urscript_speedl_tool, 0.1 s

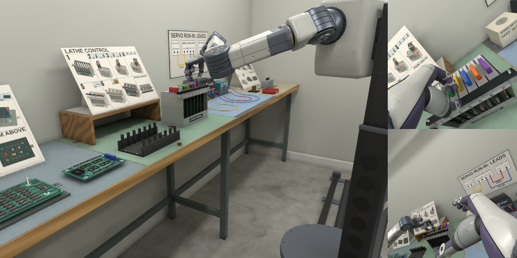R 505 -17 1576, -78 23 -58, -62 -31 72, 96, tips 15 -12 123, 21 106 124, 4 106 125, -13 107 122, -28 104 102. L -2 172 1402, -12 99 8, 83 15 -53, 21, tips 15 -29 124, 24 -63 125, 6 -66 126, -10 -42 56, -22 -42 51. Base. Camera 1216, 0 29 96, 100 1 0

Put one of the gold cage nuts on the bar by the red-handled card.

speedl(in_tool([0.000, 0.000, 0.000, 0.00, 0.00, 0.00]), a=5) # right
rq_move(0) # right
set_thumb([0.000, 0.000, 0.000]) # right
set_index([0.000, 0.000, 0.000]) # right
set_middle([0.000, 0.000, 0.000]) # right
set_ring([0.000, 0.000, 0.000]) # right
set_little([0.000, 0.000, 0.000]) # right
speedl(in_tool([0.001, -0.002, -0.027, 0.00, 0.00, 0.00]), a=5) # left
rq_move(200) # left
set_thumb([0.000, 0.000, 0.000]) # left
set_index([0.000, 0.000, 0.000]) # left
set_middle([0.000, 0.000, 0.000]) # left
set_ring([0.000, 0.000, 0.000]) # left
set_little([-0.001, 0.010, 0.015]) # left
set_base([0.000, 0.000, 0.00])
